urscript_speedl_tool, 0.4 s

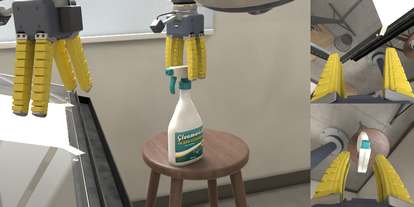R 72 195 894, 0 100 0, -58 0 82, 67. L -157 150 521, 0 100 0, 26 0 96, 110. Camera 1058, -1 29 96, 100 4 0

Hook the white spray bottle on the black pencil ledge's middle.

speedl(in_tool([0.000, 0.000, 0.000, 0.00, 0.00, 0.00]), a=5) # right
rq_move(192) # right
speedl(in_tool([0.000, 0.000, 0.000, 0.00, 0.00, 0.00]), a=5) # left
rq_move(0) # left
